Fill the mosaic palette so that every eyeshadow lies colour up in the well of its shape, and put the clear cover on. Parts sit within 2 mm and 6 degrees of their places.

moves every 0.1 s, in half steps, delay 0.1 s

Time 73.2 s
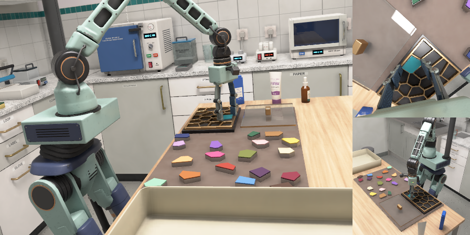C516 R534603587500600500423500436062e468476575

hold
hold
hold
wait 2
R500488500
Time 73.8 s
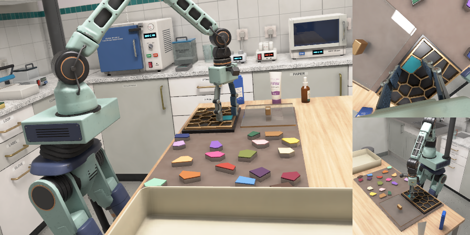C516 R534603587500600500423500436070e468475575

R499476497
R498470485
R497474467500498500481
R497482440
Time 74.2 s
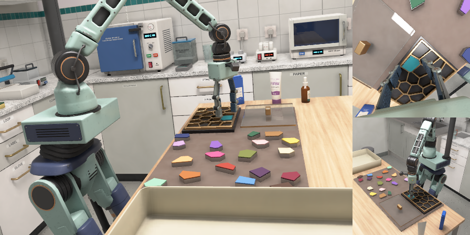C516 R534598584500600500424500435070e466472572

R493488416500496500500
R491494393500494500500
R490496379499492502500
R490498372499494502500
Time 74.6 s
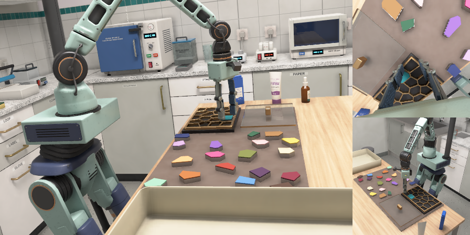C516 R532596562500600500426500432051e465469562

R491500374500494500500
R489500376498494499500
R489500376497492501500
R489500373499492502500
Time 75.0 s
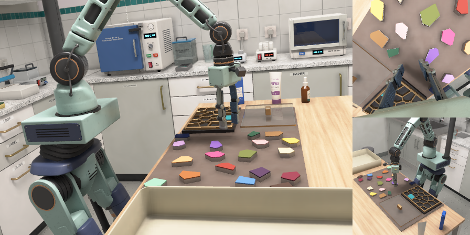C516 R530596535500600500430500429051e465467549

R489500376500494500500
R491500374498494499500
R489500376498494499500
R489500376497494501500
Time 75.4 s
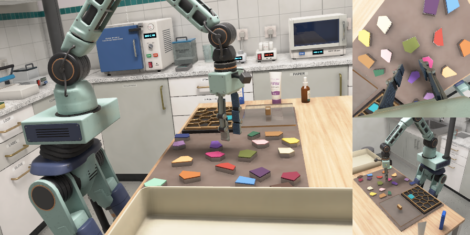C516 R528596508500600500434501425051e466469536

R488500375499494502500
R491502377500492500500
R489506376498492499500
R491508389498494499500
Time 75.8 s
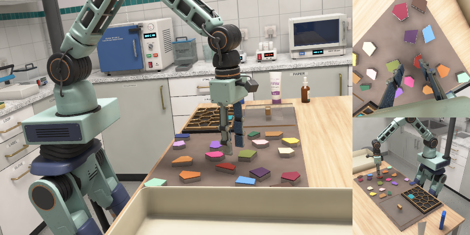C516 R525596481500600501438500422051e467475522

R492510406498496499500
R494514426498496499500
R495514447
R497510470
